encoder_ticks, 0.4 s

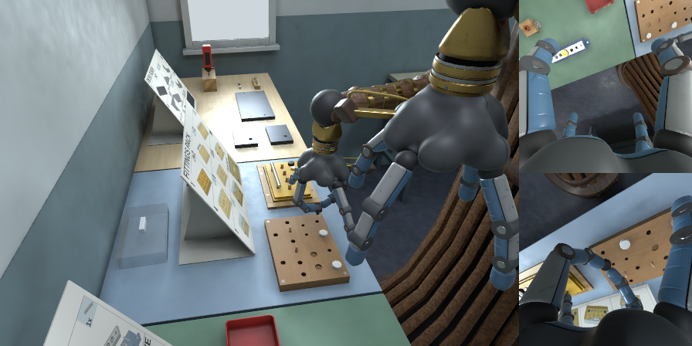R joints 28 -14 -35 102 -8 -90 -5, 439 -131 76, 1 1 -100, 98 19 1, 14, tips 0 -16 163, 133 0 167, 0 18 163, -133 0 168. L joints 71 49 -98 128 52 -109 159, 491 239 362, 0 -1 -100, 26 -97 0, 195, tips 0 110 179, 110 0 179, 0 -110 179, -110 0 179. Torso joints 658. Base. Camera 785 516 672, -23 -80 -56, -96 28 -2
2371,1887,1646,3214,1961,1020,1993,14,0,-16,163,133,0,167,0,18,163,-133,0,168,2855,2606,929,3509,2643,813,3860,195,0,110,179,110,0,179,0,-110,179,-110,0,179,658,0,0,2048

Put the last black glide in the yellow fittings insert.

2382,1869,1772,3250,1976,1012,1678,10,0,-15,162,133,0,167,0,15,162,-133,0,168,2855,2606,930,3509,2643,812,3860,195,0,110,179,110,0,179,0,-110,179,-110,0,179,658,0,0,2048
